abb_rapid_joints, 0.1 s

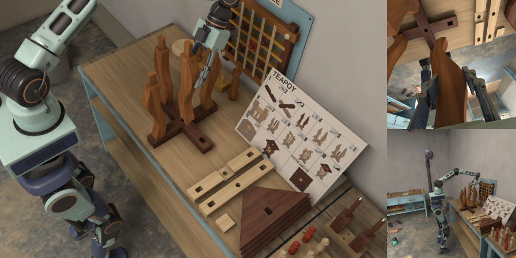R joints -17 62 -59 68 -151 -98 -38, 495 -149 348, -51 -7 -86, 3 -100 7, 55. Torso joints 439. Base. Camera -40 -829 1247, 37 46 -81, 79 -61 1
MoveAbsJ [-16.6,61.5,-59.3,67.6,-151.0,-98.3,-38.0], vmax, fine, tool0;
g_MoveTo 54.7;
Set_torso [438.8];
Set_base [0.0,0.0,0.0];

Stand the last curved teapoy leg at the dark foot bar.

MoveAbsJ [-8.3,66.2,-56.8,60.6,-148.8,-98.2,-40.1], vmax, fine, tool0;
g_MoveTo 45.7;
Set_base [-0.2,0.1,0.0];
